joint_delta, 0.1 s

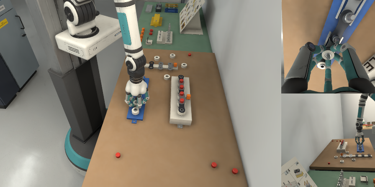R joints 11 35 133 0 12 -4, 410 -64 888, 0 0 -100, 99 -11 0, 30, tips 0 -23 146, 22 -7 146, 13 18 146, -13 19 146, -22 -7 146. Torso joints 793. Base. Camera 805 -649 1620, -39 61 -69, 85 53 0

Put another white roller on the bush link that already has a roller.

R500501501498498501499t500499500i501500500m501500500r500501500
